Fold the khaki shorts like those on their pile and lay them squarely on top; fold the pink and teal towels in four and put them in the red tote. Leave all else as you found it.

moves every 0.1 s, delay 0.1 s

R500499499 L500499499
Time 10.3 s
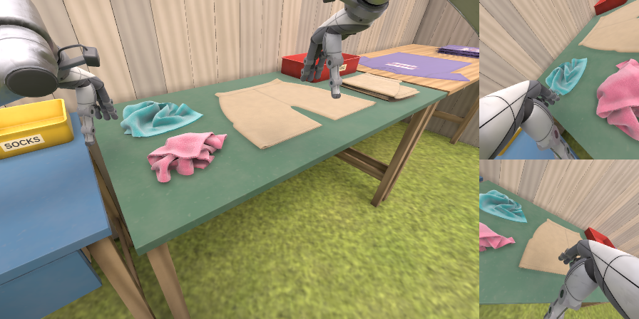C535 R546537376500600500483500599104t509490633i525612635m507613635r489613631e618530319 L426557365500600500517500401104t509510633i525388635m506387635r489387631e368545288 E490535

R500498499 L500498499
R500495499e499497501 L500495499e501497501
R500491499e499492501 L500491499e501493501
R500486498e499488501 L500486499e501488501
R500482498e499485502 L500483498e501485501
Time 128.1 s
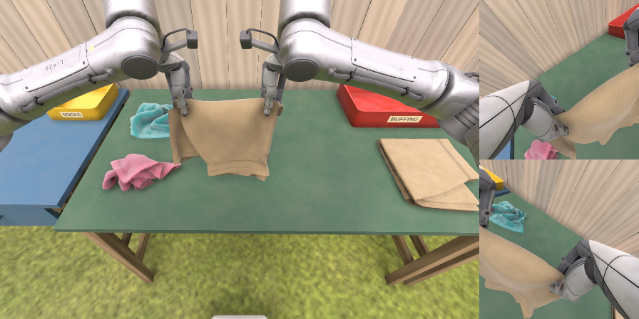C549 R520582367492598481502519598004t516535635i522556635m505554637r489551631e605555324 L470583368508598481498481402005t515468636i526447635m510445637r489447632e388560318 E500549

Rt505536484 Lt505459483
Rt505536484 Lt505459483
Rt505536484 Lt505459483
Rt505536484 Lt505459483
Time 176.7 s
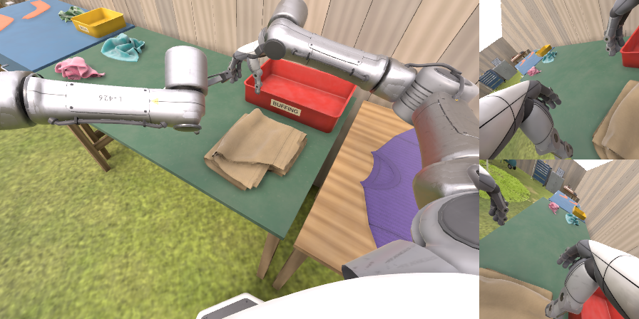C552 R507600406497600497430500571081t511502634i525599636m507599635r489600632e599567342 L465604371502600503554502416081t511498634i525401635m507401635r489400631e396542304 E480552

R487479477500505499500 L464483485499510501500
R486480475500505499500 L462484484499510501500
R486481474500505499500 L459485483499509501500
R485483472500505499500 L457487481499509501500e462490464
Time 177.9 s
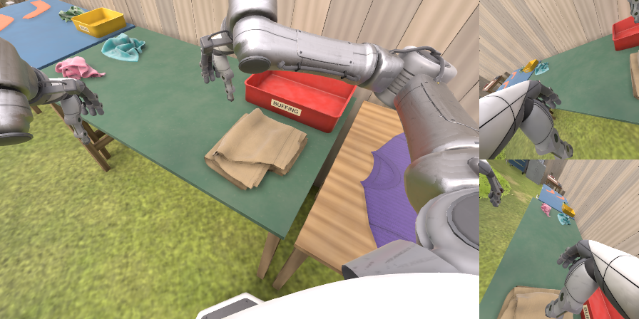C551 R489582373500600500447499585081t511502634i525599636m507599635r489600632e586562350 L412591350500600501516501401081t511498634i525401635m507401635r489400631e356530256 E480552

R498499493 L491499496
R501499497500500500500
hold
hold
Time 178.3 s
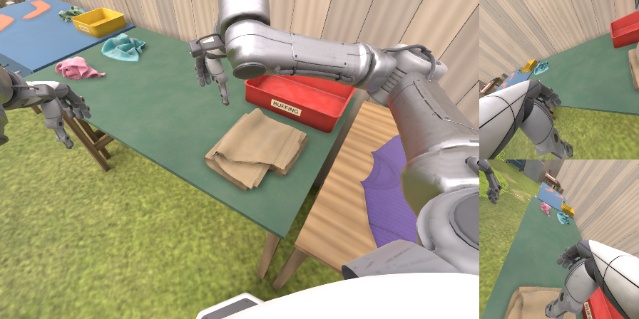C551 R488581371500600501448500586081t511502634i525599636m507599635r489600632e585562350 L408591349500600500514500401081t511498634i525401635m507401635r489400631e355530254 E480552

B501501500
L500499499 B508507500
L500499499500501500500 B520516500
B532525500
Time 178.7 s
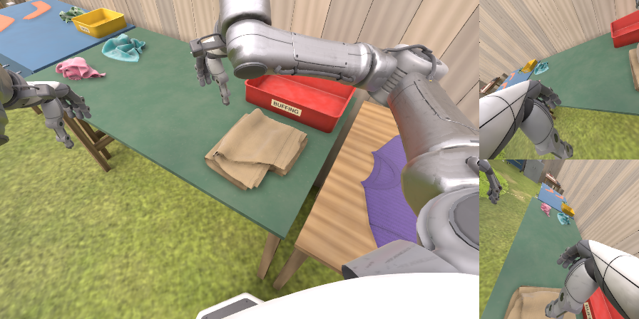C551 R487581371500600501448499585081t511502634i525599636m507599635r489600632e582562352 L407590349499600500514500401081t511498634i525401635m507401635r489400631e352530256 E480552

B540532500
B543535500
R499499498 B542534499
B537529499
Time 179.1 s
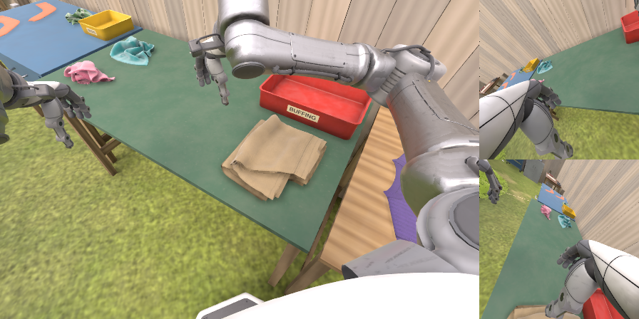C552 R488582371501600500448500585081t511502634i525599636m507599635r489600632e586562349 L408592349500600499513499401081t511498634i525401635m507401635r489400631e356530253 E480552

B527522500
B515513501
hold
hold
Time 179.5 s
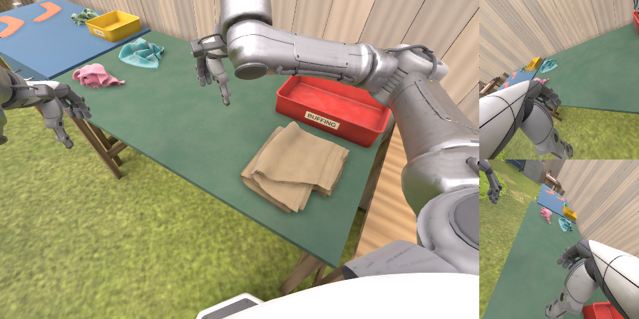C552 R488582370501600500448500585081t511502634i525599636m507599635r489600632e587561349 L409591348500600500513500401081t511498634i525401635m507401635r489400631e356529252 E480551

hold
hold
hold
hold
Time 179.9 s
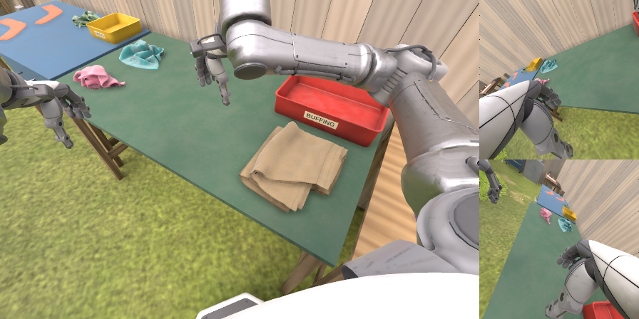C551 R487581371500600500448500585081t511502634i525599636m507599635r489600632e584562350 L408591349500600500513500401081t511498634i525401635m507401635r489400631e354530254 E480552

hold
hold
hold
hold
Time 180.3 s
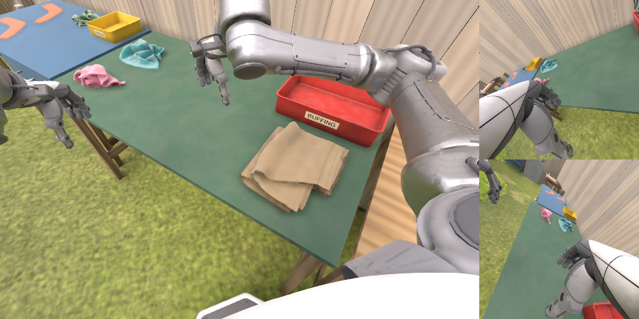C551 R487581371500600500448500585081t511502634i525599636m507599635r489600632e585562350 L408591349500600500513500401081t511498634i525401635m507401635r489400631e355530254 E480552

R504500502m500498500r500499500 L509500501500499500500t500498500i500502500m500502500r500502500
R508500505500499500500t501504500i500496500m500495500r500496500 L519500502500498500500t501495500i500505500m500505500r500506500
R513500509499498500500t501507500i500493500m500495500r500492500 L531499503500496500500i500505500m500505500
R518501512499497500500t501509500i500497500m500495500r500496500 L540499504500494499500t501495500i500505500m500505500r500506500
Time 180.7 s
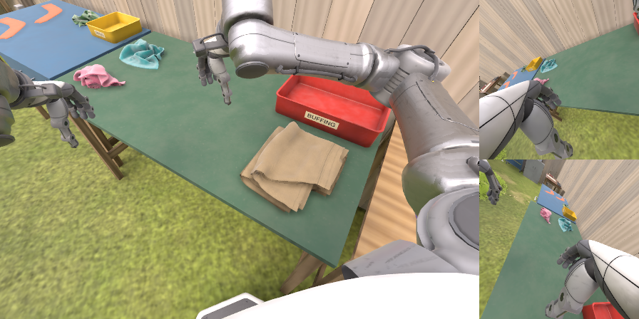C551 R490581372500600500447500585076t511504634i525597636m507596635r489598632e588561349 L413591349500600500516500401075t511495634i525404635m507404635r489403631e357531259 E480552

R521502514499497500500t501503500i500497500m500495500r500496500 L548501505500493499500t501495500i500505500m500505500r500504500
R523503516499497501500t501503500i500497500r500497500 L553502506500493499500t500496500i500502500m500501500r500503500e525503546
R523505516499496501500t500506500i500496500m500498500 L553503506500492499500t501486500i500508500m500504500
R523505515499496500500t500499500i500501500r500499500 L552504506500492499500t500499500i500501500m500501500
